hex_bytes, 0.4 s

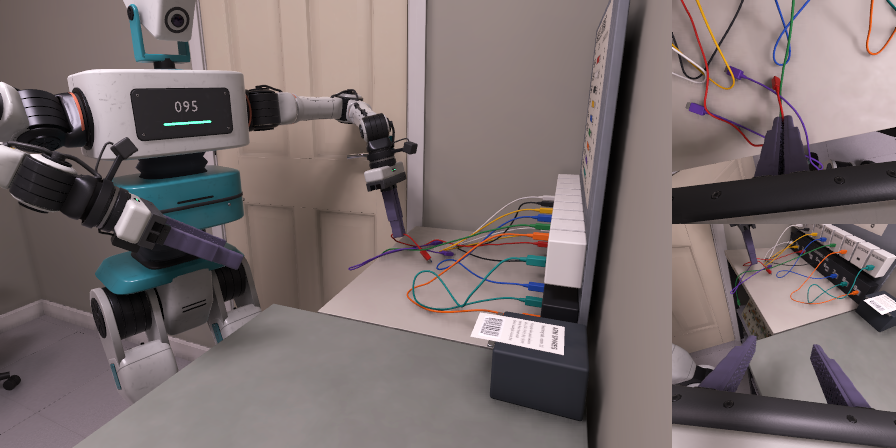R -189 227 660, 73 54 43, 51 0 -86, 80. L 143 318 1027, 20 97 -12, -52 0 -85, 3. Base. Camera 1193, -1 27 96, 100 4 0

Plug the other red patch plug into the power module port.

80080080080080080060B800800800800800800FFF800800800
